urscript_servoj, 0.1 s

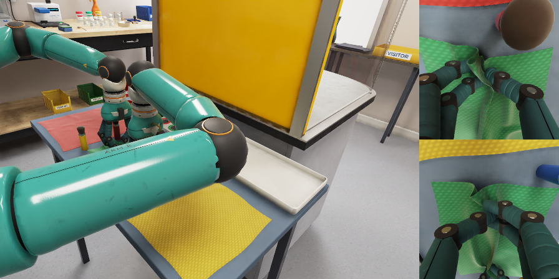R joints 116 48 -70 103 94 -94 -95, 477 -38 49, 0 0 -100, -100 6 0, 0, tips 0 2 141, 12 0 143, -12 1 144. L joints 120 65 -85 108 -82 81 60, 497 143 18, -1 -1 -100, 99 -14 -1, 2, tips 0 3 145, 12 -23 145, -12 -9 147. Torso joints 343. Base. Camera 155 -536 470, 65 57 -50, 69 -72 7
servoj([2.0234, 0.8296, -1.2239, 1.8010, 1.6430, -1.6395, -1.6528]) # right
rq_move(255) # right
set_thumb([0.000, 0.002, 0.141]) # right
set_index([0.012, 0.000, 0.143]) # right
set_middle([-0.012, 0.001, 0.144]) # right
servoj([2.0863, 1.1331, -1.4883, 1.8822, -1.4293, 1.4077, 1.0483]) # left
rq_move(252) # left
set_thumb([0.000, 0.003, 0.145]) # left
set_index([0.012, -0.023, 0.145]) # left
set_middle([-0.012, -0.009, 0.147]) # left
set_torso([0.343])
set_base([0.000, 0.000, 0.0000])

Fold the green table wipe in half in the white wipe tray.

servoj([2.0256, 0.8295, -1.2225, 1.7986, 1.6449, -1.6416, -1.6545]) # right
rq_move(254) # right
set_thumb([0.000, 0.018, 0.131]) # right
set_index([0.012, -0.013, 0.136]) # right
set_middle([-0.012, -0.013, 0.136]) # right
servoj([2.0977, 1.1325, -1.4808, 1.8821, -1.4193, 1.4215, 1.0524]) # left
rq_move(255) # left
set_thumb([0.000, -0.004, 0.141]) # left
set_middle([-0.012, 0.000, 0.144]) # left
